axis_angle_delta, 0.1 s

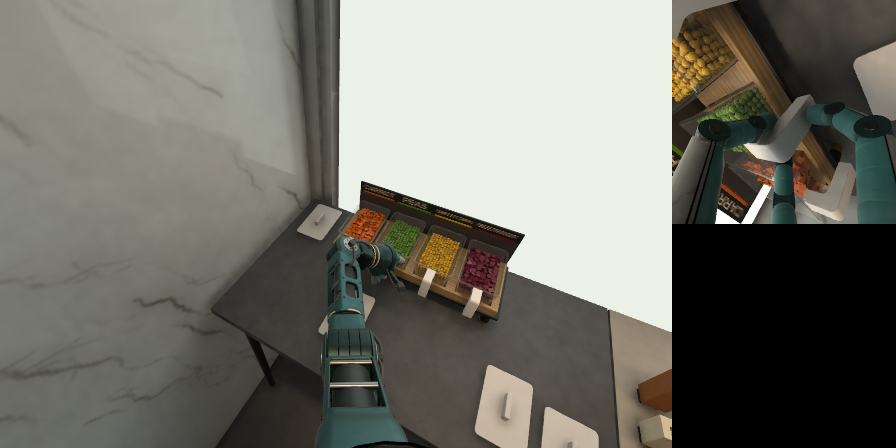R 663 185 999, 54 -1 -84, -39 88 -27, 26, tips 0 -17 151, 30 17 151, -11 6 152. Base. Camera 102 40 1733, 62 34 -71, 49 -87 0

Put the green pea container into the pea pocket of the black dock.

position: -0.1 0.0 -0.6; rotation: 0.48 -0.88 0.00 0.5; gripper: 0.9; thumb: 0.1 1.5 -0.7; index: -2.4 -1.2 -1.0; middle: 2.7 -1.0 -1.9
base: 0.0 0.0 0.0
